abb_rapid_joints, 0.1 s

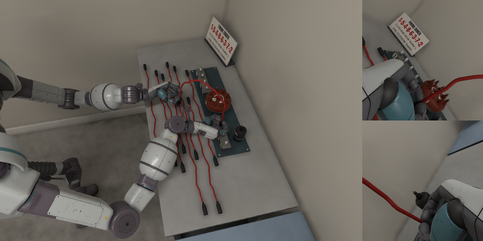R joints 64 29 -41 93 -18 -67 153, 941 -228 892, 91 27 -30, 24 -96 -15, 0, tips 25 46 133, 28 71 136, 9 56 79. L joints 51 19 -36 110 -8 -50 123, 810 -30 924, 59 -77 -24, -77 -62 12, 0, tips 23 -46 133, 27 -71 136, 9 -56 79. Torso joints 418. Base. Camera 491 -655 1835, 24 47 -85, 89 -46 0
T_ROB_R: MoveAbsJ [64.1,29.3,-40.9,93.5,-17.9,-67.5,152.7], vmax, fine, tool0;
T_ROB_R: g_MoveTo 0.0;
T_ROB_R: Set_thumb [24.8,45.8,132.8];
T_ROB_R: Set_index [28.5,70.6,135.7];
T_ROB_R: Set_middle [8.6,55.8,78.9];
T_ROB_L: MoveAbsJ [51.3,18.5,-35.5,110.2,-7.6,-50.0,122.5], vmax, fine, tool0;
T_ROB_L: g_MoveTo 0.0;
T_ROB_L: Set_thumb [23.1,-45.9,133.2];
T_ROB_L: Set_index [27.0,-70.7,136.1];
T_ROB_L: Set_middle [8.8,-56.0,78.7];
Set_torso [417.6];
Set_base [0.0,0.0,0.0];

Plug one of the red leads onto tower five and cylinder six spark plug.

T_ROB_R: MoveAbsJ [63.6,29.2,-41.0,92.8,-17.6,-67.0,153.2], vmax, fine, tool0;
T_ROB_R: g_MoveTo 0.5;
T_ROB_R: Set_thumb [27.6,70.7,118.9];
T_ROB_R: Set_index [32.1,47.7,120.7];
T_ROB_R: Set_middle [8.6,56.6,78.2];
T_ROB_L: MoveAbsJ [51.7,18.4,-35.6,110.0,-7.4,-50.1,122.4], vmax, fine, tool0;
T_ROB_L: Set_thumb [25.1,-52.5,130.6];
T_ROB_L: Set_index [28.0,-63.5,132.6];
T_ROB_L: Set_middle [8.8,-55.4,78.4];
Set_torso [416.6];
Set_base [-0.1,0.0,0.0];
